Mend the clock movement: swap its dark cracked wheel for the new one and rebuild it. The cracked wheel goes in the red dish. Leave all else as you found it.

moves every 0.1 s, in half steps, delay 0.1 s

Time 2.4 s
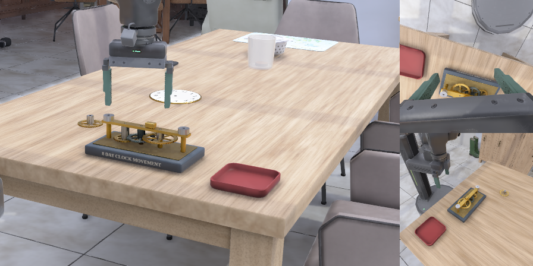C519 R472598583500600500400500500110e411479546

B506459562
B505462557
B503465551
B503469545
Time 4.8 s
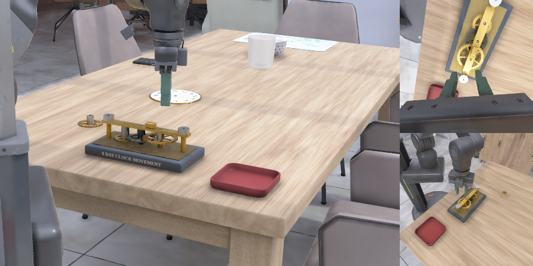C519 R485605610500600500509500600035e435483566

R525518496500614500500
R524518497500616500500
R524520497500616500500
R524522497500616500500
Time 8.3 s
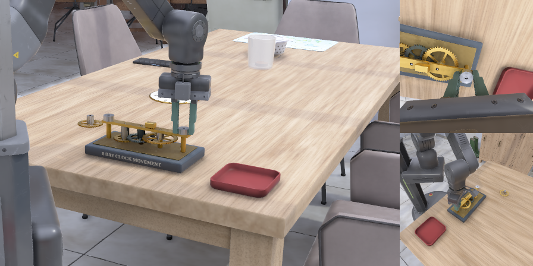C519 R495621608500600500600500499025e447492574

R502502504500388500500
R502502504500388500500
R502502504500386500500
R502502504500386500500
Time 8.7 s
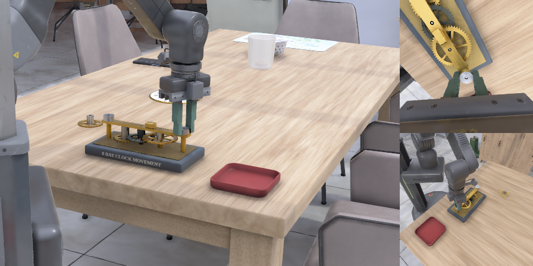C519 R495621608500600500568500573025e447492574

R502502504500388500500
R502502504500388500500
R502502504500388500500
R502502504500388500500
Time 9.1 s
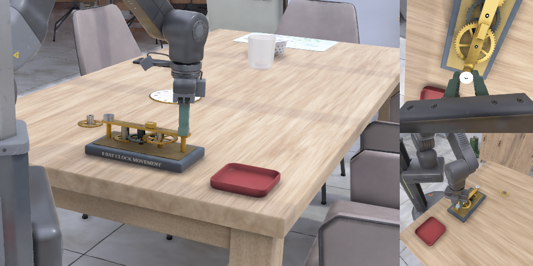C519 R495621608500600500492500600025e447492574

R502502504500388500500
R502502504500388500500
R502502504500386500500
R502502504500386500500
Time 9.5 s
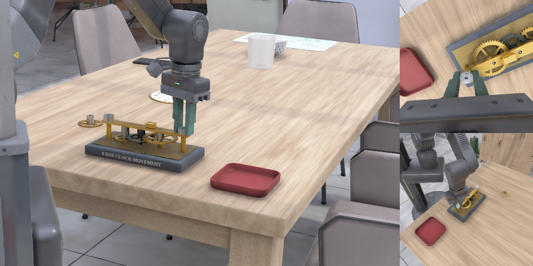C519 R495621608500600500421500562025e447492574

R502502504500388500500
R502502504500388500500
R502502504500388500500
R502502504500388500500
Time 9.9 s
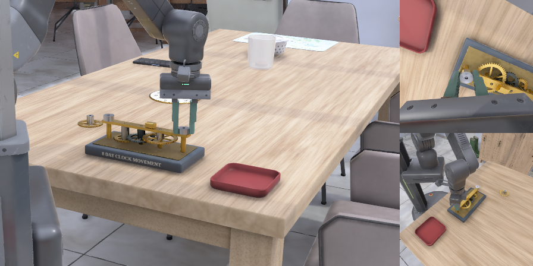C519 R495621608500600500401500483025e447492574

R502502504500388500500
R502502504500388500500
R502502504500388500500
R502502504500386500500
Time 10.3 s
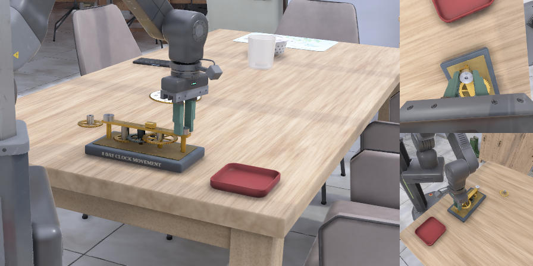C519 R495621608500600500446500416025e447492574

R502502504500386500500
R502502504500388500500
R502502504500388500500
R502502504500396500510
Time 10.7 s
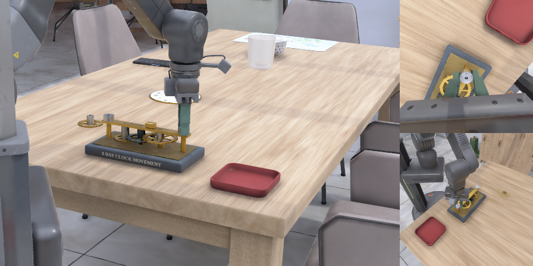C519 R495621608500600500526500403025e447492574

R502504504500434500508
R502504504500474500500
hold
hold
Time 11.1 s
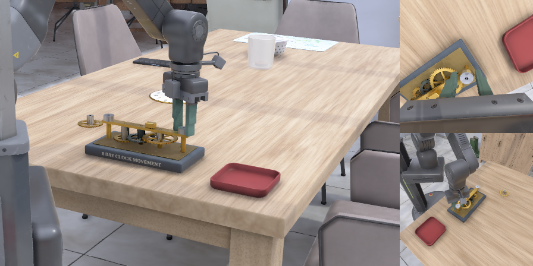C519 R495621608500600500561500421035e447492574

hold
hold
hold
R502500501500546500500
R502500501500592500500
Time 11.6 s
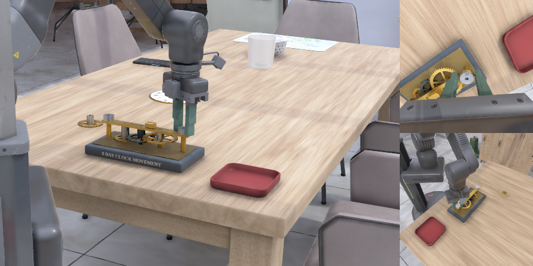C519 R495621608500600500558500419033e447492574

R502502501500610500500
R500504503499612502500
R500502503499612502500
R503502503500610500500
